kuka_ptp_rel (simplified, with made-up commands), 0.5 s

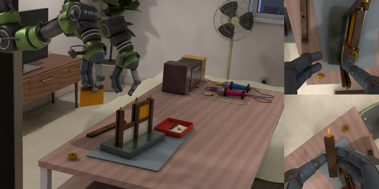R joints 3 15 102 -13 -79 -162, 605 -278 283, 0 0 -100, -92 40 0, 11, tips 0 -15 144, 12 13 146, -12 14 146. L joints -30 22 82 -16 -69 -153, 592 -46 218, -4 -1 -100, 100 -7 -4, 34, tips 0 26 145, 12 -24 147, -12 -25 147. Torso joints 843. Base. Camera 1440 -1504 700, -45 85 -28, 87 48 6

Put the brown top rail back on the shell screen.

R: PTP_REL {A1 -8.16, A2 1.82, A3 -3.66, A4 0.05, A5 0.94, A6 0.96}
R: GRIP(0.0)
L: PTP_REL {A1 1.84, A2 -17.18, A3 12.59, A4 -0.01, A5 5.95, A6 -0.26}
L: GRIP(38.9)
L: SET_thumb({thumb_x 0.0, thumb_y 2.0, thumb_z 0.0})
L: SET_index({index_x 0.0, index_y -1.8, index_z 0.1})
L: SET_middle({middle_x 0.0, middle_y -2.7, middle_z 0.1})
